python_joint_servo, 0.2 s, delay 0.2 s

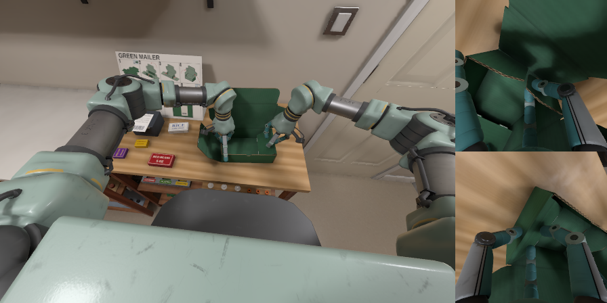R joints 78 36 -91 92 -115 85 114, 522 -137 923, -3 25 -97, -9 96 25, 35, tips 0 -25 146, 23 13 147, -22 12 146. L joints 82 19 -101 85 -121 92 111, 515 70 897, -5 -1 -100, 31 95 -2, 66, tips 0 10 145, 94 -53 131, -2 -4 141. Torso joints 434. Base. Head 6 56. Camera 96 7 1457, 55 6 -84, 11 -99 0
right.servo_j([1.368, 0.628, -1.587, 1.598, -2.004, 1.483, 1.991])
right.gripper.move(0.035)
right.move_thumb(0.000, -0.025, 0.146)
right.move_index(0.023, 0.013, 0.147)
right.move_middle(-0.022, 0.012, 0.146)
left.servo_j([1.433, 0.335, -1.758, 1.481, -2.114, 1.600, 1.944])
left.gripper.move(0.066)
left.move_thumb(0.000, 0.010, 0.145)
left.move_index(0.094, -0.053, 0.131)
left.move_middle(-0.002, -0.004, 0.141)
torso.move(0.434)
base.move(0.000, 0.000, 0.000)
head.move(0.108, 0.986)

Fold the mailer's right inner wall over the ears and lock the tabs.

right.servo_j([1.414, 0.503, -1.723, 1.570, -2.159, 1.580, 2.098])
right.move_index(0.022, 0.013, 0.146)
right.move_middle(-0.022, 0.011, 0.147)
left.servo_j([1.429, 0.334, -1.761, 1.485, -2.130, 1.591, 1.961])
left.gripper.move(0.051)
left.move_thumb(0.000, 0.003, 0.141)
left.move_index(0.086, -0.051, 0.137)
left.move_middle(0.003, 0.002, 0.137)
